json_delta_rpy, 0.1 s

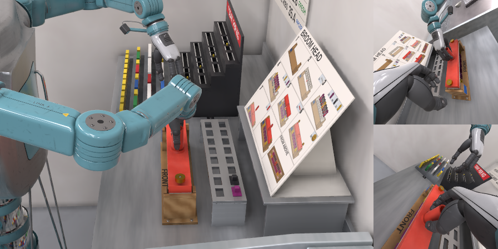R 509 -14 134, 0 -1 -100, 7 100 -1, 26, tips 15 23 124, 24 63 125, 7 65 126. L 487 186 213, 0 0 -100, -62 79 0, 40, tips 15 -19 124, 24 -74 125, 6 -74 125. Base. Camera 460 -1185 899, 5 85 -52, 100 -5 2

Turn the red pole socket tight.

{"right": {"rotation": {"roll": 0.1, "pitch": -0.1, "yaw": -8.7}, "grip": 0.09, "thumb": {"thumb_x": 0.3, "thumb_y": 4.5, "thumb_z": -1.0}, "index": {"index_x": -0.1, "index_y": -2.6, "index_z": -1.0}, "middle": {"middle_x": -0.1, "middle_y": -2.8, "middle_z": -1.0}}}
